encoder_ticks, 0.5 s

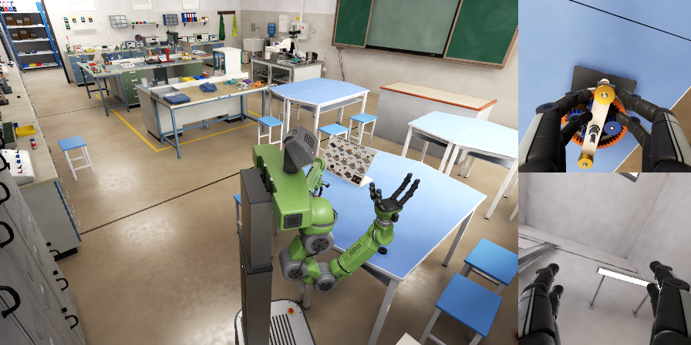R joints 4 -28 69 104 -4 47 -9, 325 -238 693, -9 -8 99, -99 -8 -9, 126, tips 18 -74 147, 18 74 147, -18 74 147, -18 -74 147. L joints 46 6 46 67 104 165 99, 397 528 88, 0 0 -100, -76 -66 0, 37, tips 19 26 147, 18 -26 147, -18 -26 146, -18 26 146. Torso joints 643. Base. Camera -294 -953 1233, 17 84 -51, 98 -20 0
2099,1731,2828,3227,1999,2585,1940,126,18,-74,147,18,74,147,-18,74,147,-18,-74,147,2573,2113,2567,2812,3237,3926,3180,37,19,26,147,18,-26,147,-18,-26,146,-18,26,146,643,0,0,2048

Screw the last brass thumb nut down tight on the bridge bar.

2099,1731,2828,3227,1999,2585,1941,126,18,-74,147,18,74,147,-18,74,147,-18,-74,147,2565,2056,2629,2804,3237,3926,3777,37,19,26,147,18,-26,147,-18,-26,146,-18,26,146,643,0,0,2048
